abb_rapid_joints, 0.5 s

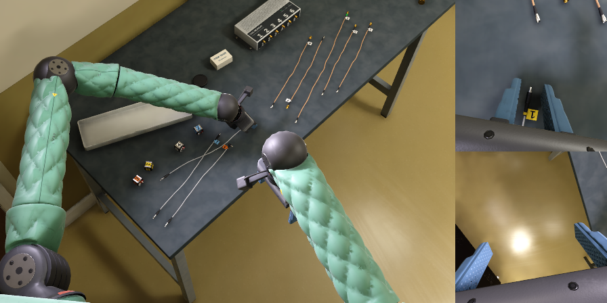R joints 114 22 -86 104 -65 96 -96, 637 83 445, 0 0 -100, 0 100 0, 110. L joints 102 64 -124 98 66 -44 53, 856 514 17, 50 4 -87, 8 -100 0, 28. Torso joints 675. Camera 278 -306 1581, 25 42 -87, 85 -53 -2
T_ROB_R: MoveAbsJ [114.1,22.0,-86.3,104.0,-65.5,96.4,-95.8], vmax, fine, tool0;
T_ROB_R: g_MoveTo 110.0;
T_ROB_L: MoveAbsJ [101.8,63.7,-124.2,97.9,65.8,-44.0,52.5], vmax, fine, tool0;
T_ROB_L: g_MoveTo 28.1;
Set_torso [674.6];

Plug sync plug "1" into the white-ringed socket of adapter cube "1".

T_ROB_R: MoveAbsJ [114.1,21.9,-86.3,103.8,-65.5,96.5,-95.9], vmax, fine, tool0;
T_ROB_L: MoveAbsJ [101.3,63.7,-124.1,97.6,65.7,-43.1,52.0], vmax, fine, tool0;
T_ROB_L: g_MoveTo 0.1;
